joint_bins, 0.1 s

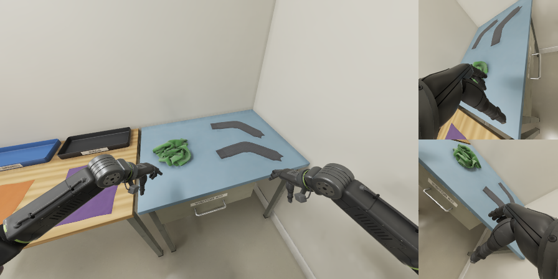R joints 13 58 -20 124 51 -67 16, 457 -249 345, 0 0 -100, 91 42 0, 81, tips 13 -10 103, 18 89 104, 3 90 105, -11 90 102, -24 88 86. L joints 18 60 -26 123 52 -65 18, 461 241 345, 0 0 -100, -90 43 0, 69, tips 13 10 103, 15 -89 104, 5 -54 93, -10 -56 98, -22 -66 92. Torso joints 784. Base. Head 3 40. Camera 137 4 849, 76 3 -65, 4 -100 0

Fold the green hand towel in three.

128 128 128 128 128 128 128 255 128 128 128 128 128 128 128 128 128 128 128 128 128 128 128 128 128 128 128 128 128 128 190 128 128 128 128 128 128 128 128 128 128 128 124 128 129 120 128 128 128 128 128 128
